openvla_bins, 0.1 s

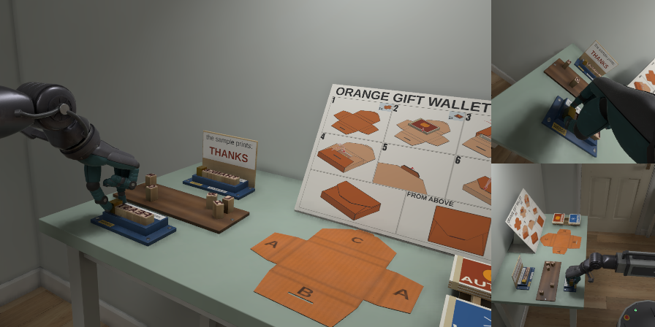R -248 72 741, 0 95 33, 54 -27 79, 1, tips 15 34 121, 15 67 123, 7 32 71, -7 28 65, -17 31 57. Base. Camera 343, 6 -95 -29

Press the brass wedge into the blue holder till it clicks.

128 128 128 128 128 128 16 128 125 129 128 132 128 128 128 129 128 128 129 128 128 128 128 128 128
